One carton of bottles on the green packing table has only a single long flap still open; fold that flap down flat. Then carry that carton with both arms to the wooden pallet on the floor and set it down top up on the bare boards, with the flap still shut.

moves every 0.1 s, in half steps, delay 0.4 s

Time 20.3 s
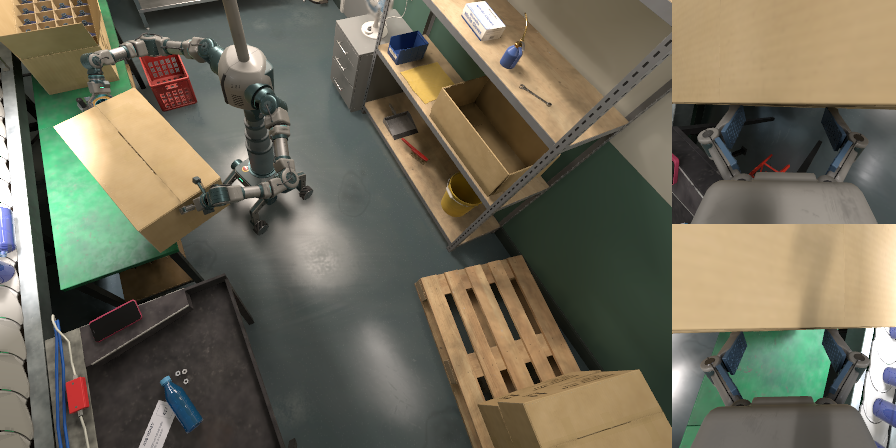C564 R263829539513574434438454437094e298811641 L387828419433573511561547564095e482820458

B440506557
B444506552
B450506546
B458505540
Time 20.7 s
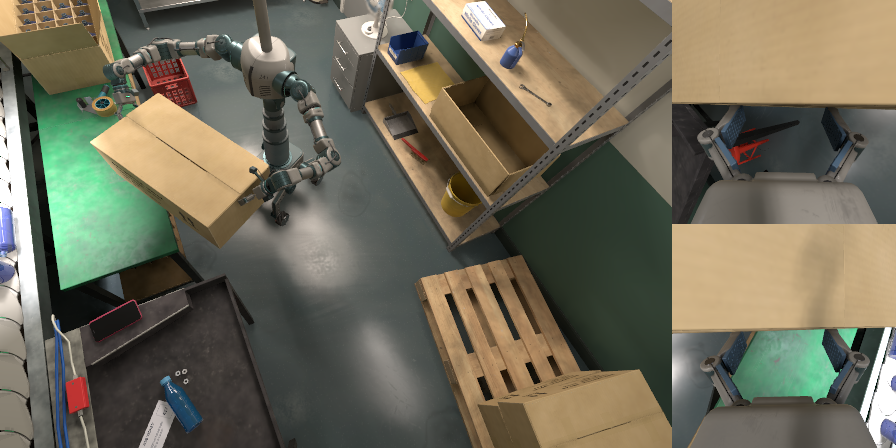C564 R297828529525574438451454426094e311811635 L443828434432573498547547575095e528820492

B467504532
B475504524
B484503515
B493501507
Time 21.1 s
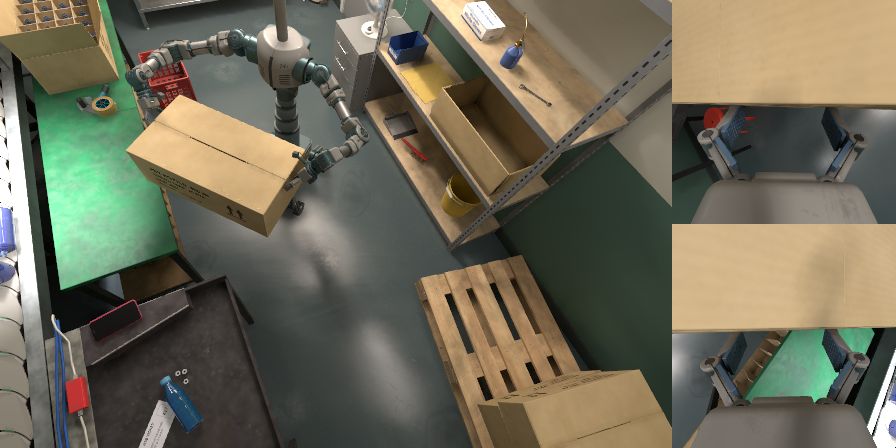C564 R326828525535574442464454419094e323811632 L485828456433573487535547581095e560820525

hold
hold
hold
hold
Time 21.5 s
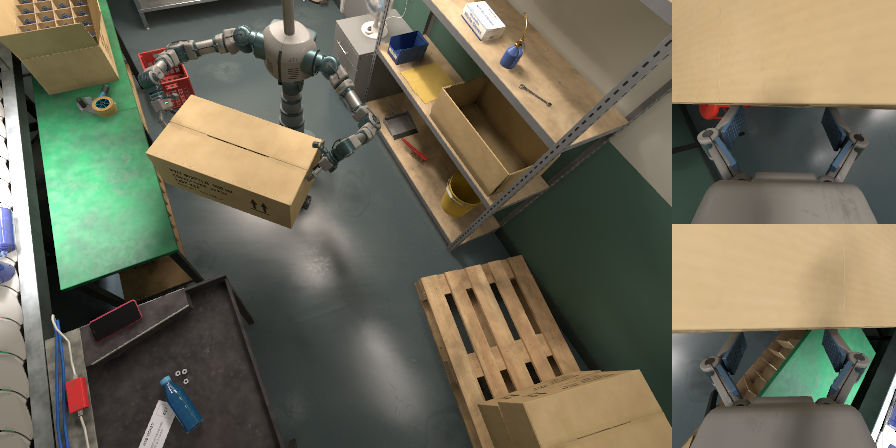C564 R341829525539574445470454416094e329811632 L504828468435573481528547584095e573820543

hold
hold
hold
hold
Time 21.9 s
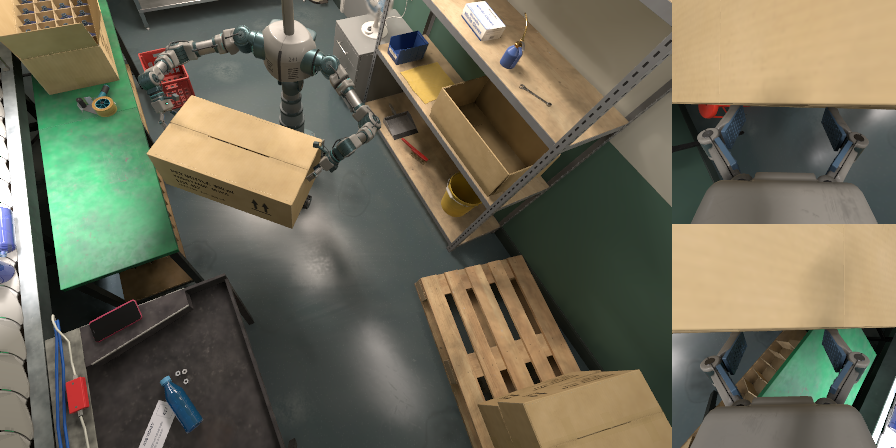C564 R340829525539574445470454416094e329811631 L504828468435574481528546584095e574820544

hold
B501501502
B506504508
B513509518
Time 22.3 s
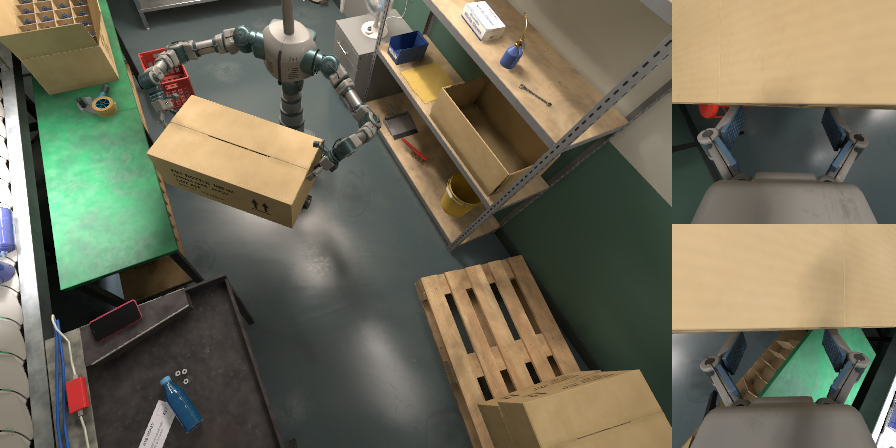C564 R340829525539574445470454416094e329811631 L504828468435573481528547584095e574820544

B520515528
B526521538
B532526547
B537530555
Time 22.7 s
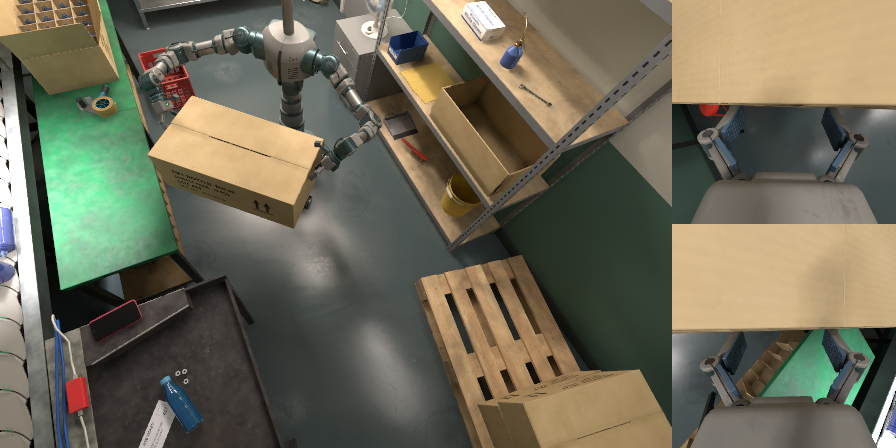C564 R342829522541574446472454416094e330811629 L507827468435574480527547584095e575820544

B541533561
B545536568
B548539573
B551541576
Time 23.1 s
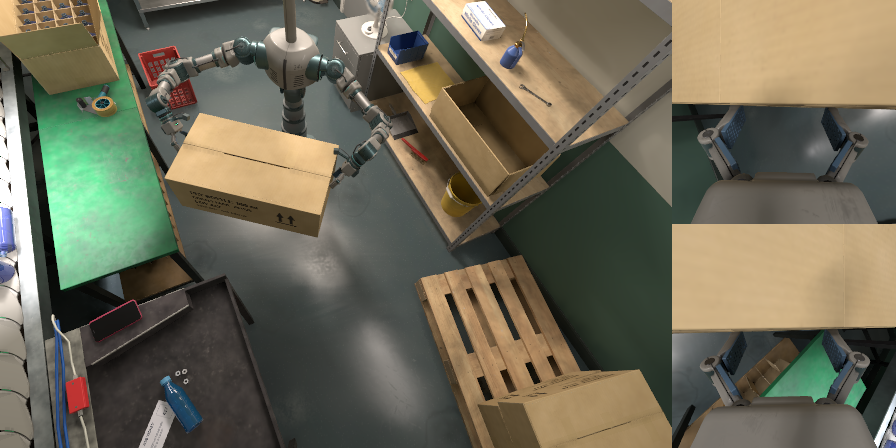C564 R363829491547574451483454413094e336811600 L533828458438574472516547587095e589820543

B552543578
B552544579
B552543579
B551542578
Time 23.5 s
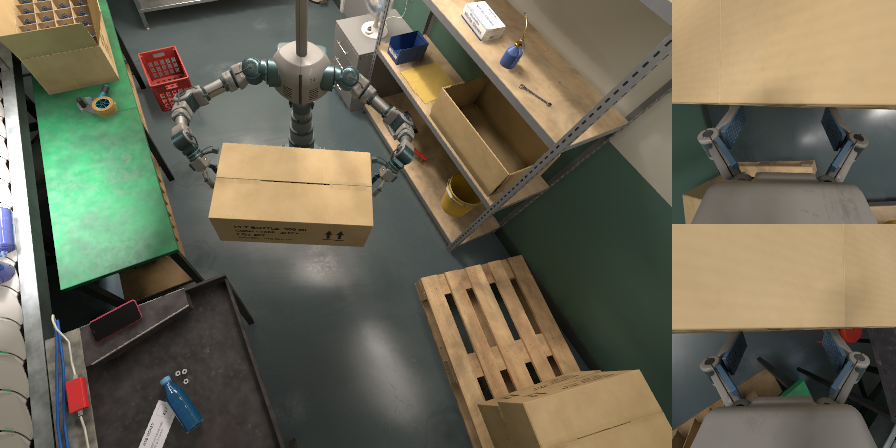C564 R406829448556574463501454411094e355811550 L579828452446574460497546589095e615820546

B549540574
B546538569
B542534564
B538530557
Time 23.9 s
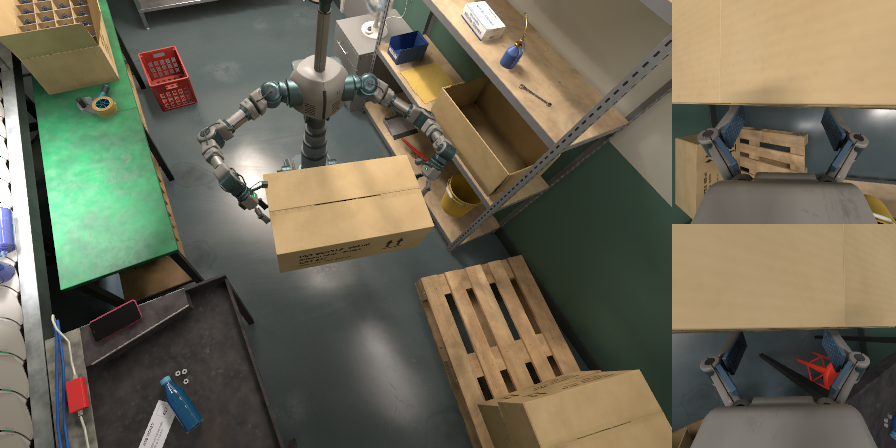C564 R465829410563574477523454414094e391811498 L632828456457573448476546585095e644820556

B533526549
B528522541
B521516532
B514511522
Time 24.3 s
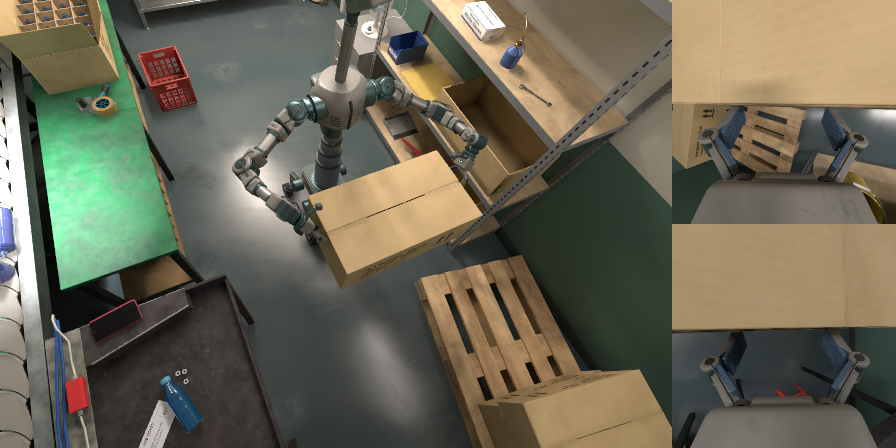C564 R522829391567574490540454421094e432811460 L676829469468573440459546579095e667820571

B508506511
hold
hold
hold
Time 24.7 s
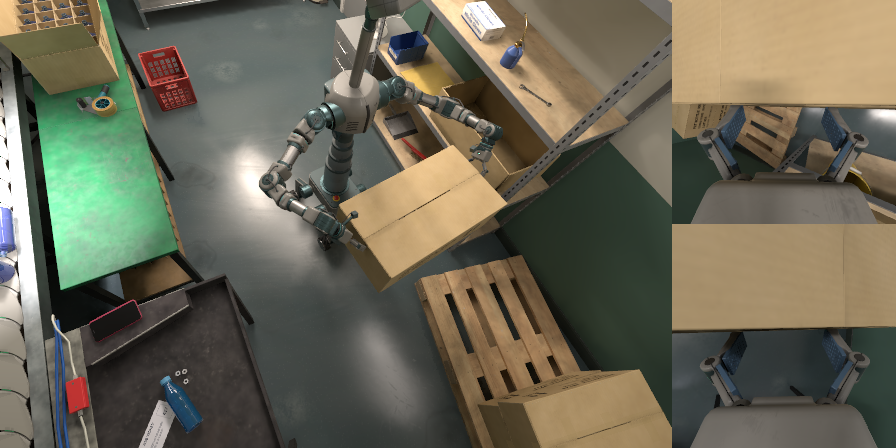C564 R555829385567574498549454426094e460811442 L699829481475573437450546573095e679820582

hold
hold
hold
hold
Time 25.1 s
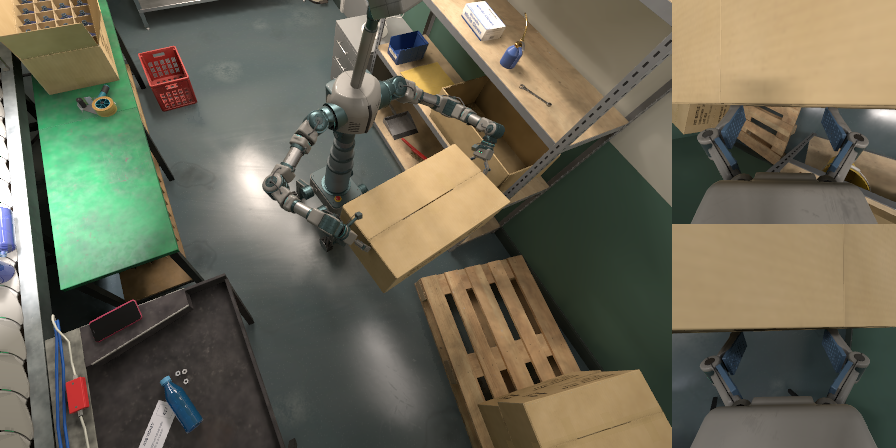C564 R557829385567574499549454426094e465811439 L700828482476573437450547573095e681820583

hold
hold
hold
B502498502
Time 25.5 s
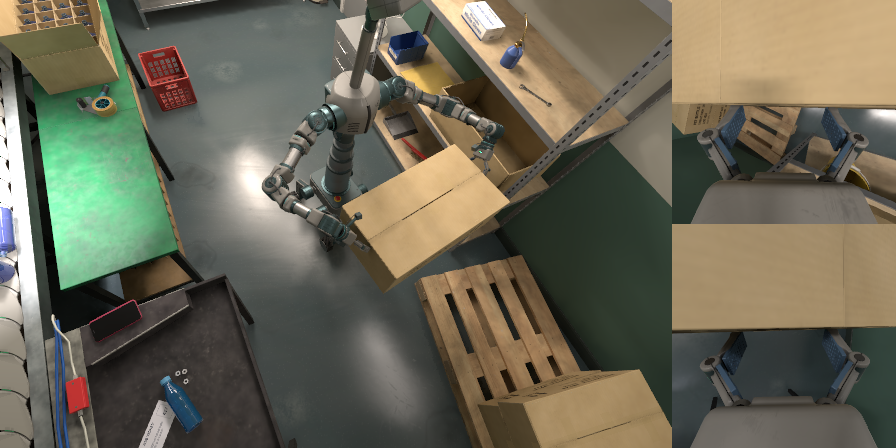C564 R557829385567574499549454426094e465811439 L700828482476573437450546573095e681820583

B506492507
B513484515
B521475522
B527467529
B533461535
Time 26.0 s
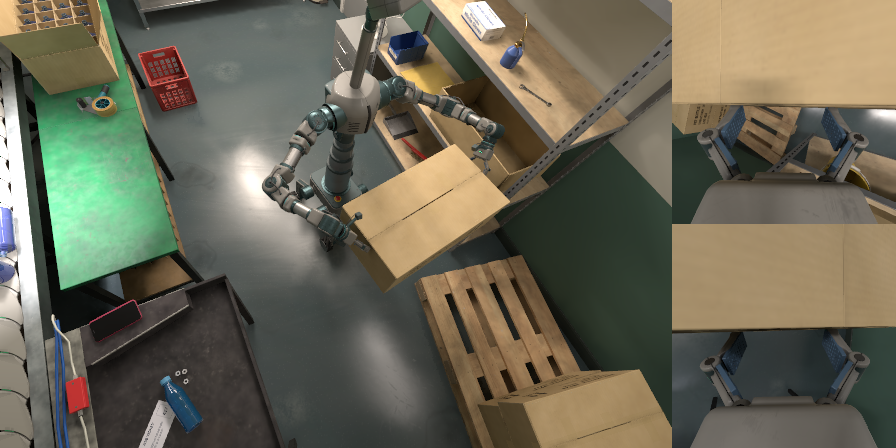C564 R557829385567574499550454427094e465811439 L700828482476573436450547573095e681820583

B537457540
B541454543
B543452545
B544452546
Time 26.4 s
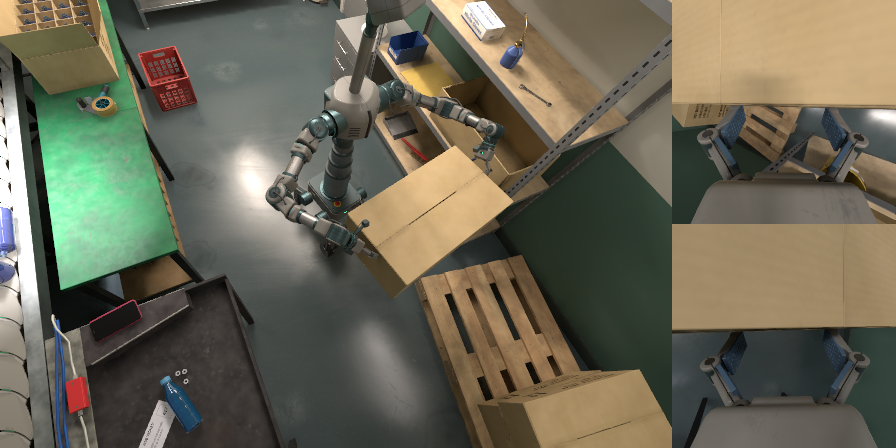C564 R566828374567574503554454430094e469811422 L702829480480573435445547569095e676820579

B543453546
B540454543
B537457540
B533462536
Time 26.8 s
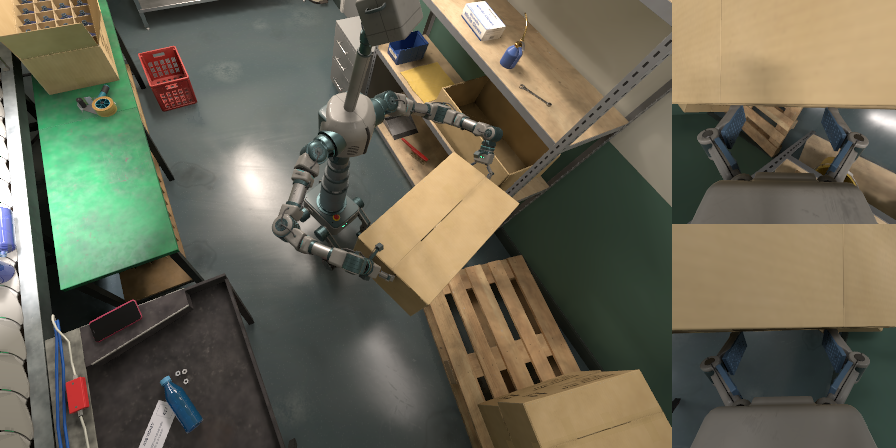C564 R581829351566574512563454437094e481811387 L703828474489574433437547562095e665820569

B528468530
B521475523
B514483515
B507491508
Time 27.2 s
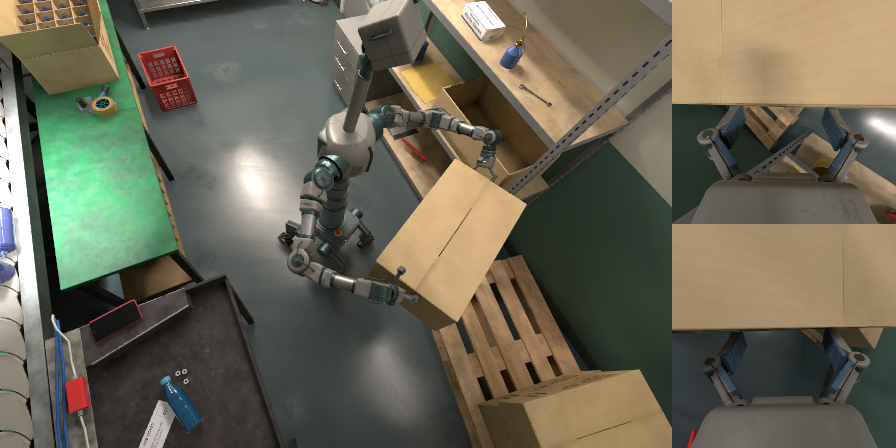C564 R602829331564574521571454446094e498811353 L707828469498574432429546553095e656820559

B504495505
B507492508
B514483515
B521474523
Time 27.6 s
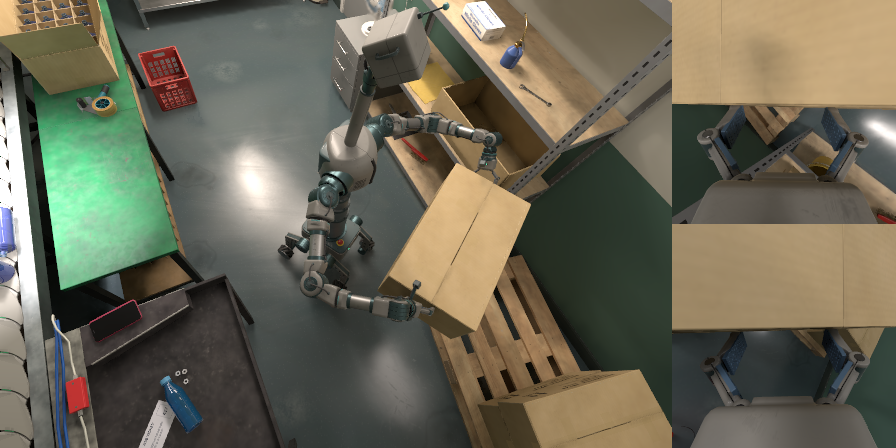C564 R615829320562574526574454451094e509811336 L709828466503574433425546548095e652820553

B527466530
B533459536
B538455541
B541453544
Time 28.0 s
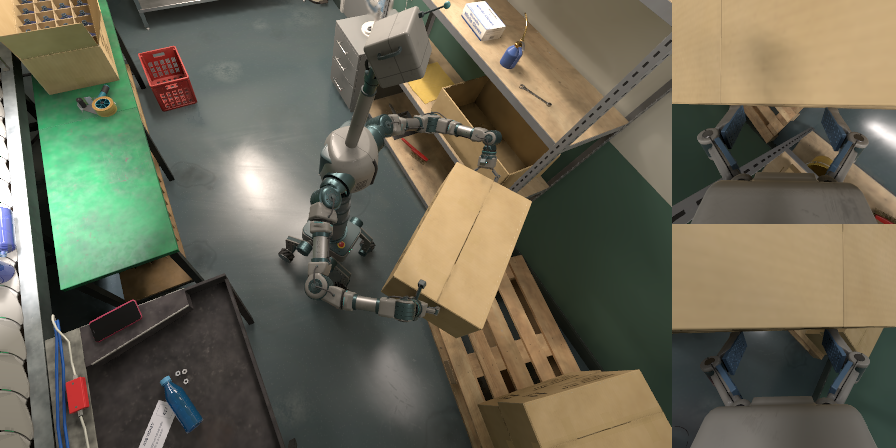C564 R621827320562574527576453454094e514811330 L710828469505573432424547545095e650820551

B543452546
B544452547
B543453546
B540455544
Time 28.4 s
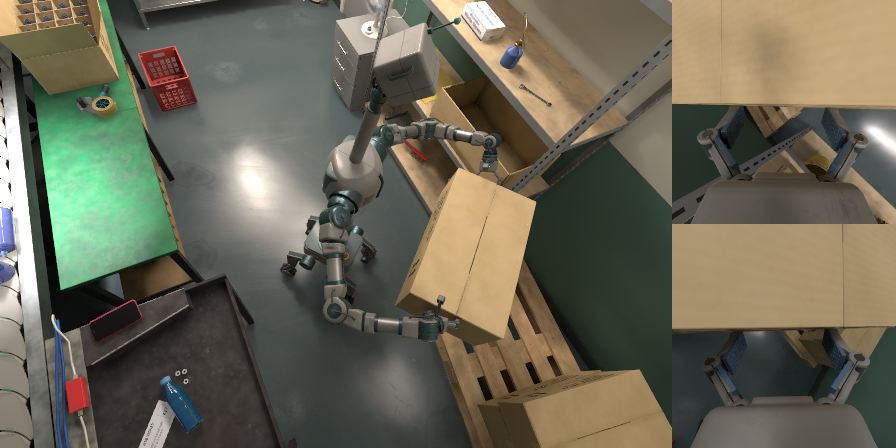C564 R639828306559574533580454462094e532811306 L713828463512573433420547537095e645820540

B537458540
B533462535
B527469529
B520476522
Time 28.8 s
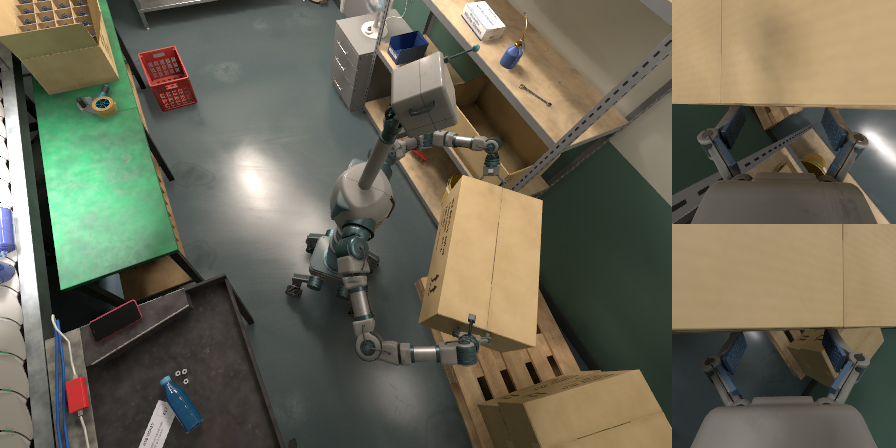C564 R667829293553574542585454474094e561811279 L718828459521574436415546525095e640820526

B512484515
B506493507
B504496504
B508490509
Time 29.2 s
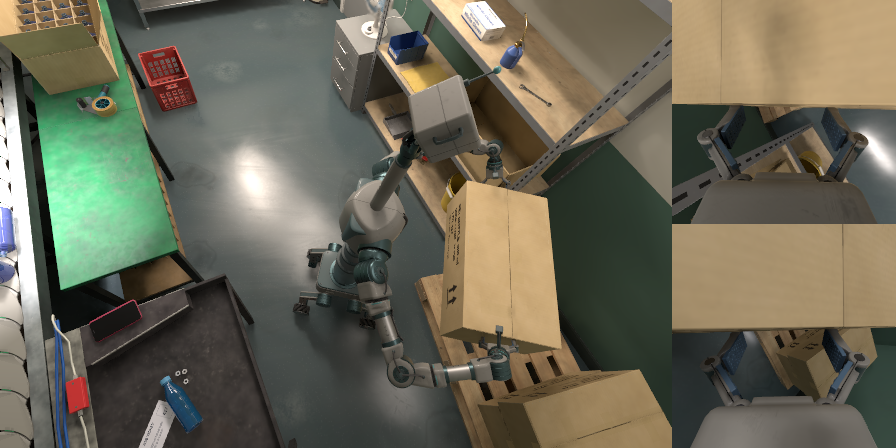C564 R690829286548574547587454483094e586811261 L722828457528574439413546516095e637820515

B515481517
B522472524
B529464531
B535459536
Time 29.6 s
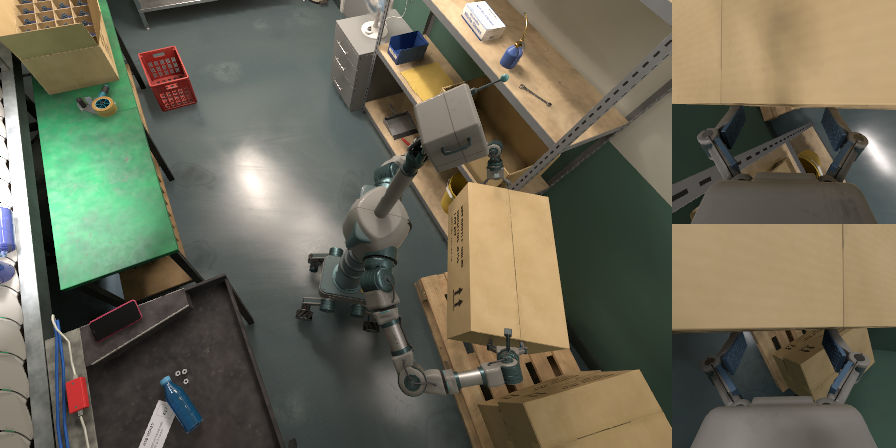C564 R696829286547574549587454486094e594811256 L723828457530574439412547513095e636820513

B539455541
B541453544
B543452546
B544452546
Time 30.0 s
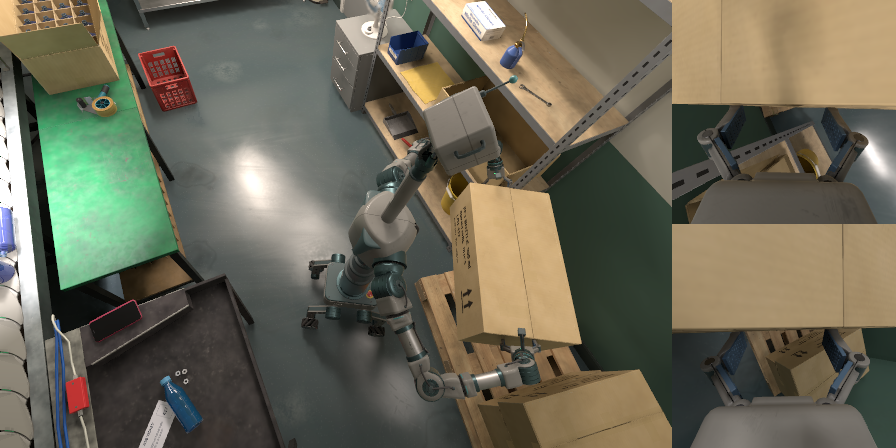C564 R711828285543574551588454492094e610811246 L726829458534573441412546507095e636820505

B543453545
B541455542
B537459539
B532464534
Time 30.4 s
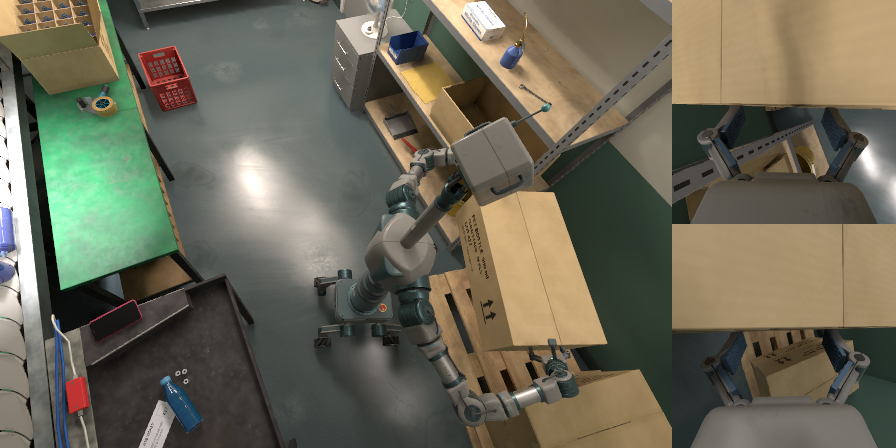C564 R739829280536574557589454504094e645811231 L731828453542574447412546495095e636820490

B525470528
B519477521
B512485513
B505493506
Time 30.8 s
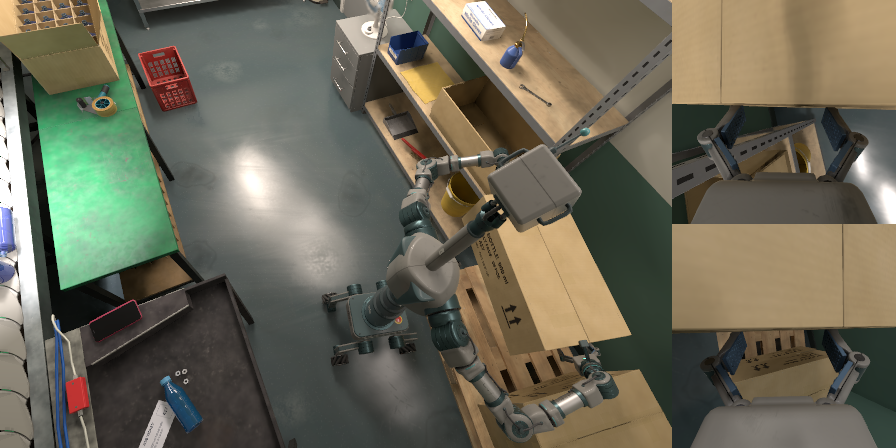C564 R768829282528574561587454515094e680811221 L738828452548574452413546484095e637820477

hold
hold
hold
hold
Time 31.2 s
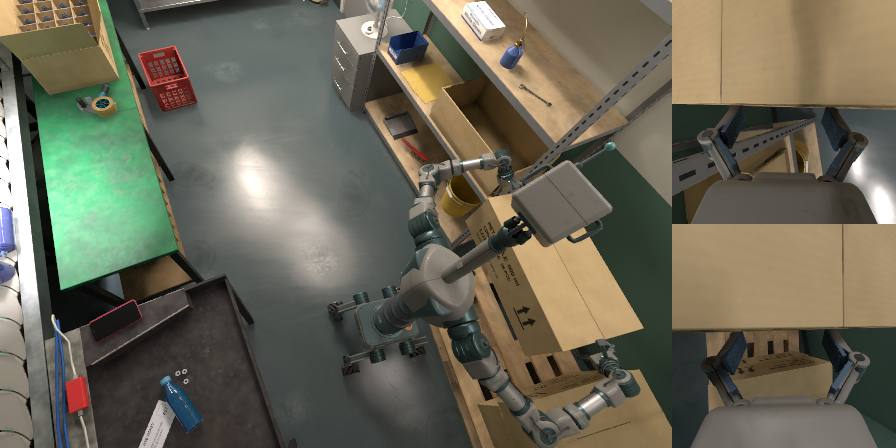C564 R783829284524574563586454521094e699811217 L741828452551574456414546478095e639820470

hold
hold
hold
hold
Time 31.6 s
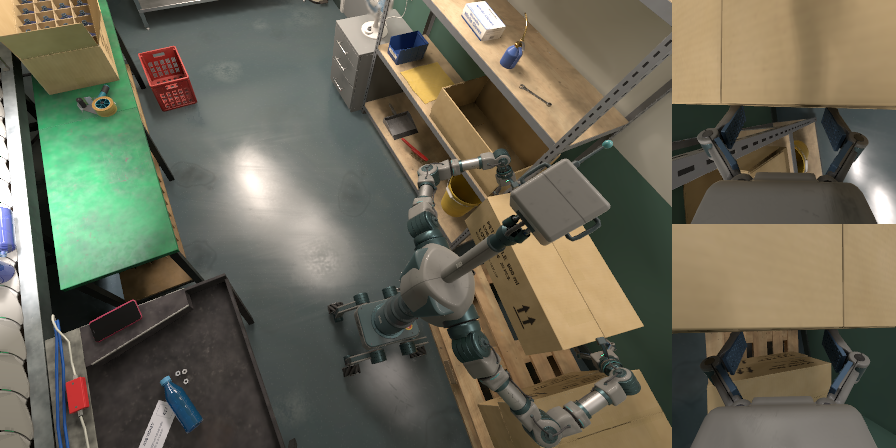C564 R782828286524574563586454521094e700811217 L740828454552573456414547478095e638820470

hold
hold
R490492527 L502496475
R490500527e513522513 L502504475e515514494
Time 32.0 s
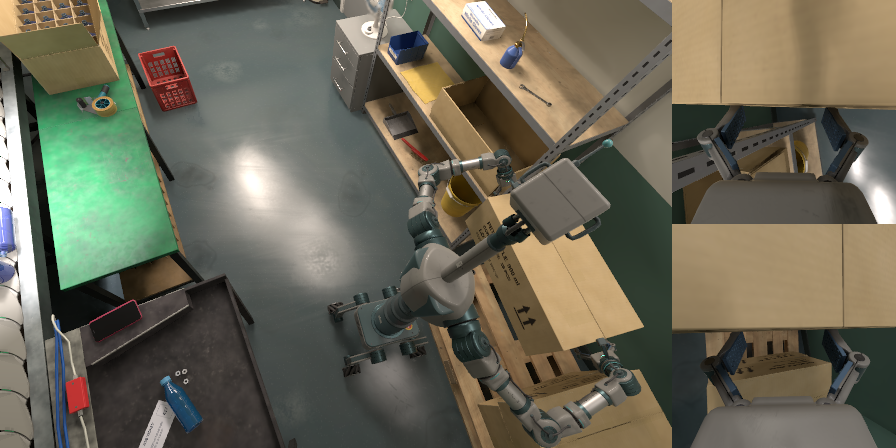C564 R783829285524574563586454521094e700811217 L740828453551573456414546478095e639820469

R488510528e513534513 L502514475e516524496
R490520527e513542513 L502522475e518532498
R492524527e515546513 L502528475e516538498
R490532527e515552513 L502536475e516546498
R490538525504496501500e513554511 L502542475e516548498
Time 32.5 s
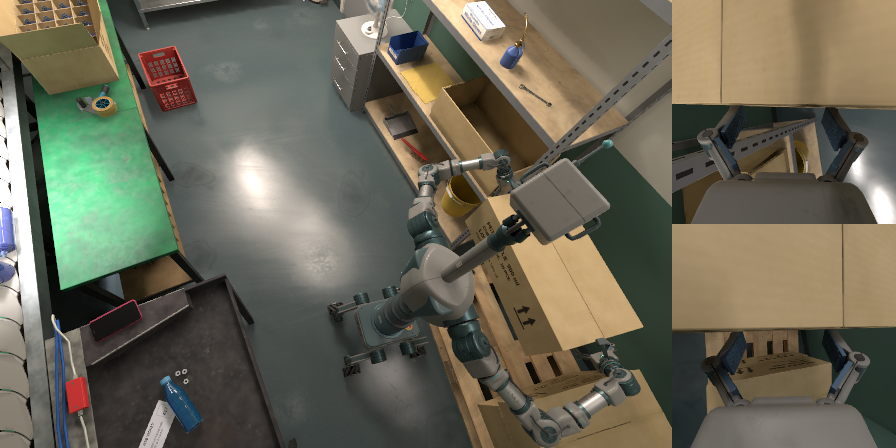C564 R783830285524574563586454521094e700812217 L740829453552573456414547478095e639821470

R490538525e513552511 L502542475496506499500e516548498
R490534525e515550511 L502536475e518546498
R490528525e515548511 L502530475498504499500e518544500
R490526525e515550511 L502530475e518544500
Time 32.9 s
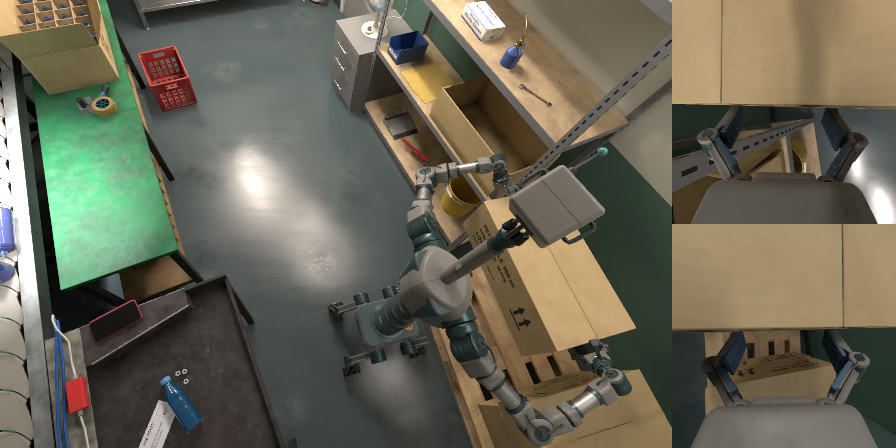C564 R783839285524574563586454521094e700821217 L740838453551574456414546478095e638828471

R490528525e514550509 L502532475e518546500
R490532525e514550509 L502534475e518548500
R492530525e516550508 L502532475e518548500
R492530525e517552510 L502532475e518548500
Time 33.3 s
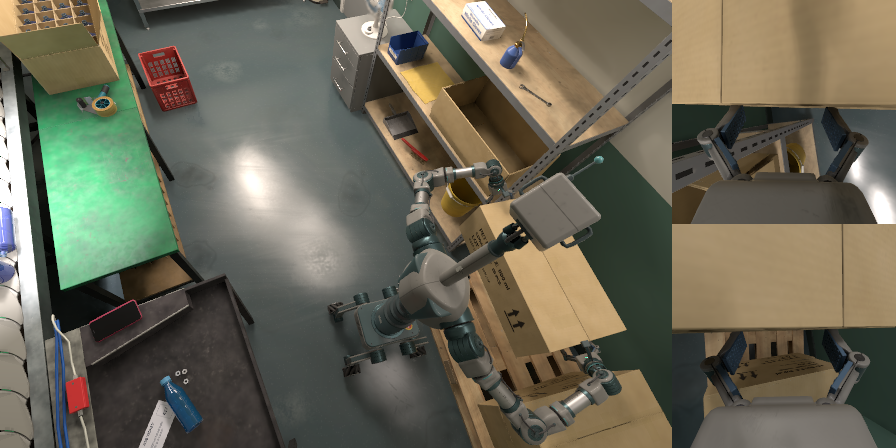C564 R783849285523574563586455521094e701831216 L740849453551574455414546478095e638837472

R490526525e517550510 L502530475e520548499
R490530525e514550509 L502532473496506499500e518548500
R490528525504496501500e516550508 L502532473e518546500
R490528525e516550508 L502532475e518548500
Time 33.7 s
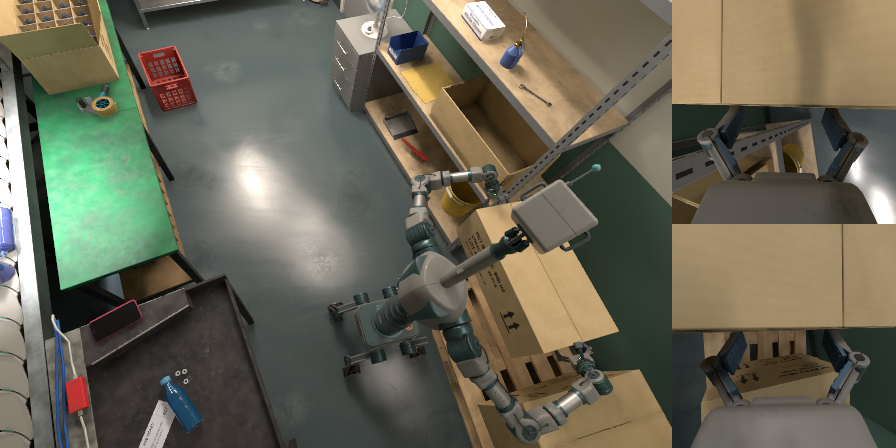C564 R783859285523574563586455521094e701840216 L740858453551574456414546478095e638847473

R490528525e514550509 L502532475498504499500e518548500
R490526525e516548508 L502528475e518546500
R490526525e516548506 L502528475e519546502
R490530525e516552506 L502532475e517550502
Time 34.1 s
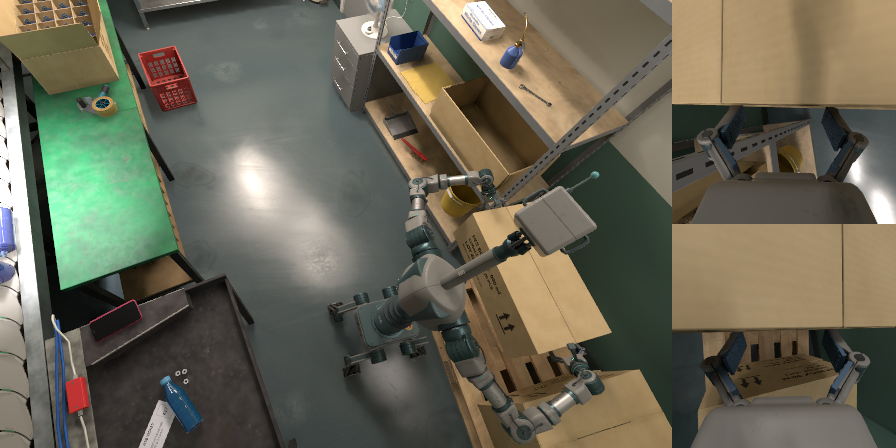C564 R783868285523574563587455522095e702850215 L740867453550574455414545478095e638856474

R490532525e516556506 L502536475e517552502
R490528525e516554508 L502532475e519552502
R489526523e516552506 L500528473e519550502
R489528523e516552506 L500530473e517550502
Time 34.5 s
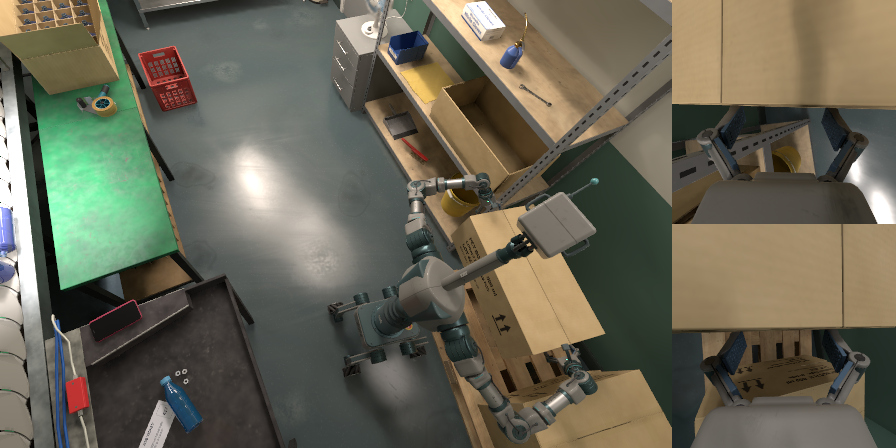C564 R783876285523574563587455522095e703859214 L741876453550574456414545478095e638864476

R490530525e516554506 L502532475e519550502
R492530525e516554506 L503534477e519550502
R489526523e516554506 L500532475e517550502
R489526523e514554507 L500530475e517550502
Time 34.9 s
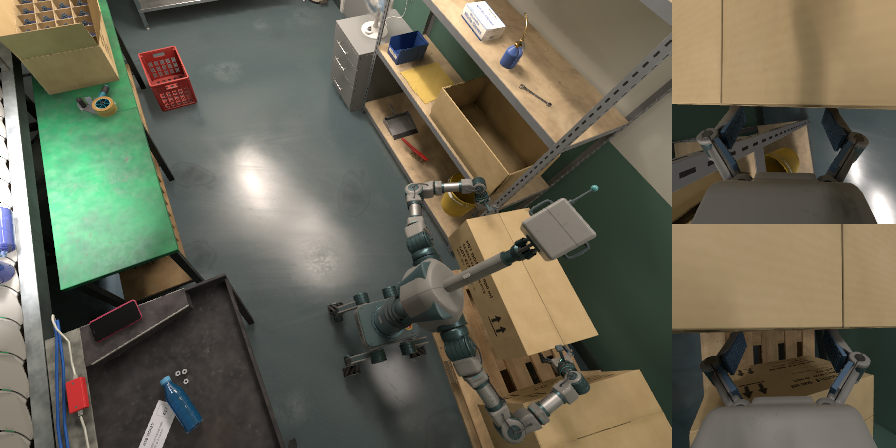C564 R783886285523575563587455522095e703868213 L740885453550574455414545478095e638873477

R489524523506498499500e514550505 L500526475e517548502
R489518523e515550504 L500520475497504497500e519546502
R489510523505498497500e518548506 L500512475e521544503
R489502523e516538508 L500502475497504497500e521534501
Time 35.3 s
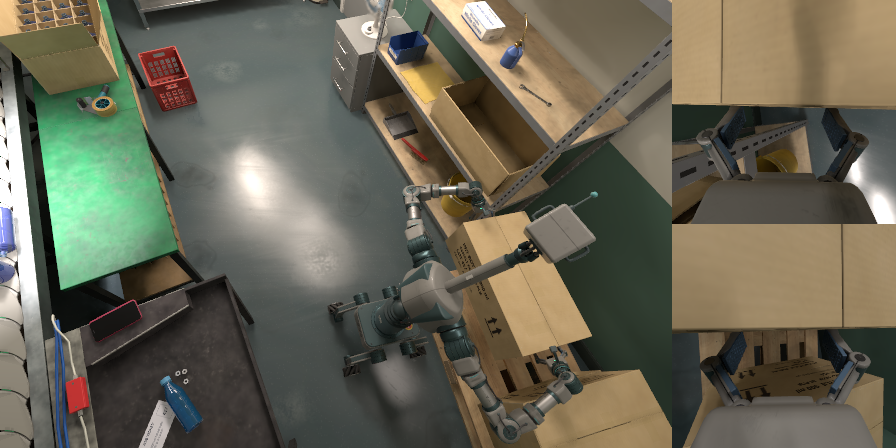C564 R783895285523575563587455522095e704877212 L740894453550574455414545478096e638882479

R489492523
R489484523 L500488475497504497500
R489488523506496499500
hold
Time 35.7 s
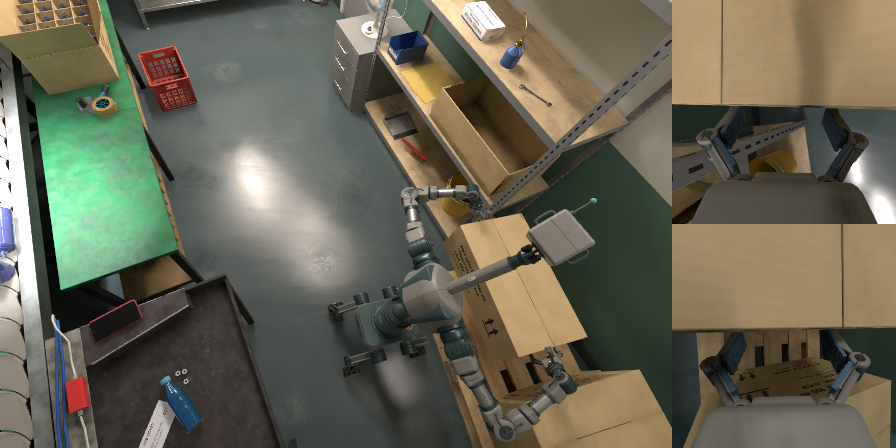C564 R783901285523574563586455522095e705885210 L740901453551574456414546478096e638889481

hold
R489494523 L500498475
R487502524 L501506477
R488518528 L499520480
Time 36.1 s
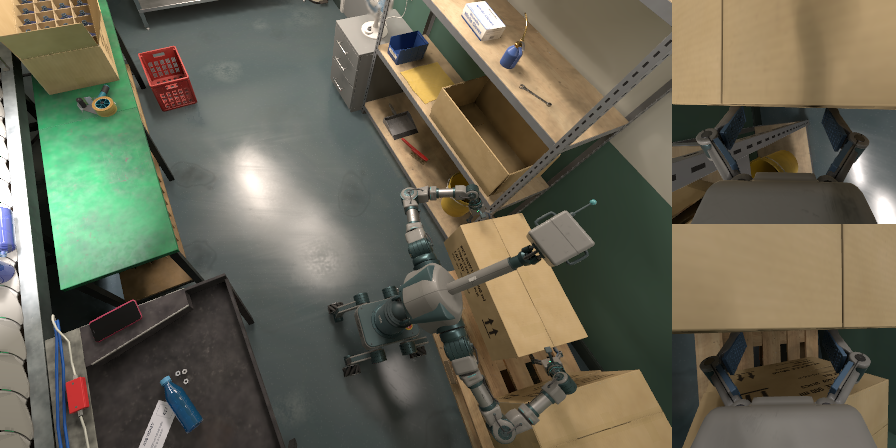C564 R783901285524574563586454522095e705886210 L740900453551574456414547478096e638890481

R489540531 L501542485
R488560536 L499564488
R489578538 L500580492496504499500
R487584540504498501500 L498586492
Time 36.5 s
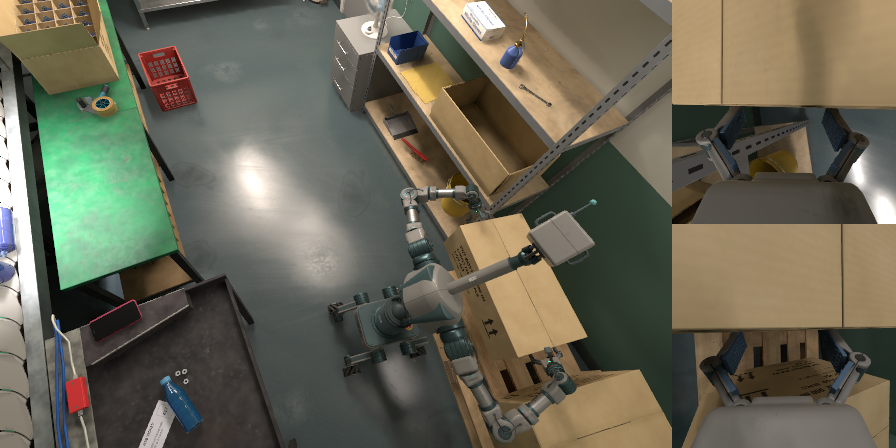C564 R783902286524574563586454522095e705886210 L740901453551574456414547478096e637890481

R487586540 L498590492
R487586540 L500590492
R487588540 L501590494
R487588540 L500590492
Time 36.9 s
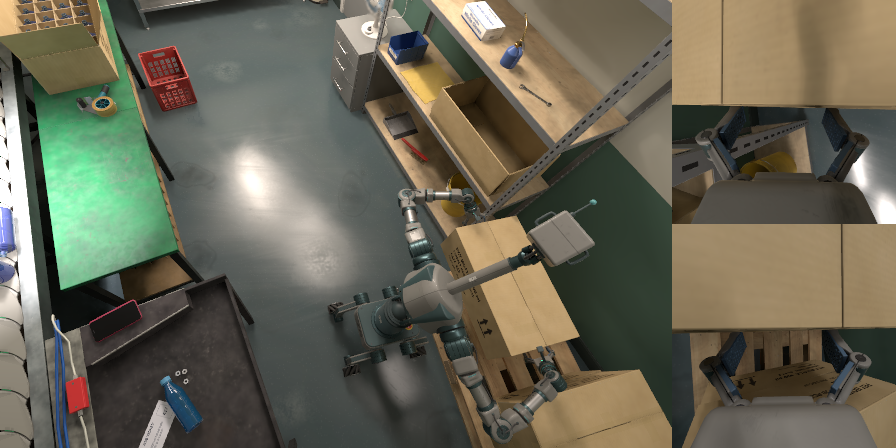C564 R783916288524573563586453522095e703890210 L740915456552573456415547478096e633893480

R489586538 L500590490
R490584535 L501590487
R489586531 L502590483
R491588529 L503590479
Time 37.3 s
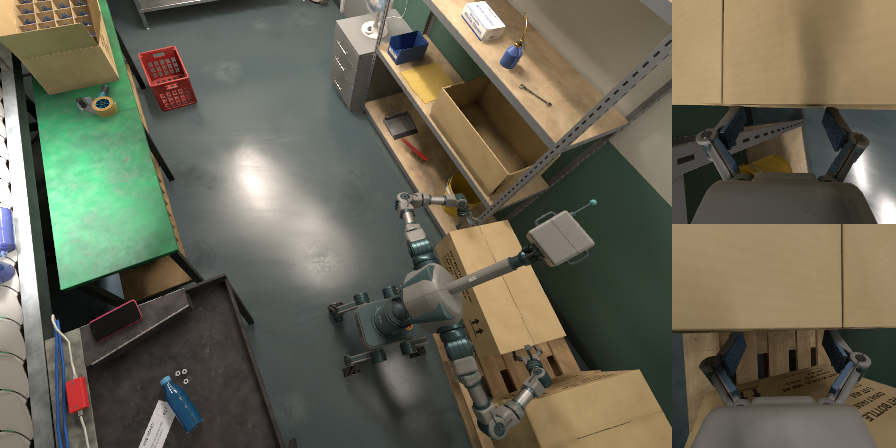C564 R782937292524574563586453522095e702898212 L740936459552573455415547479096e631900478

R490588525 L505590476
R492586525 L506588476
R492586525 L504588474
R492586525 L504588474
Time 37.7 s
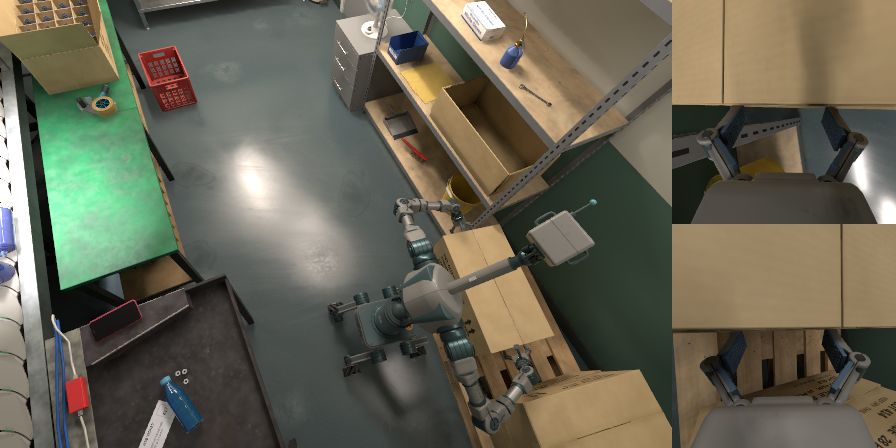C564 R782957294524574563586453522095e701908217 L740957462551573455414547479095e632909474

R492578525 L506580474
R492568525 L508568473
R494550526 L506552474
R494536526 L506540474
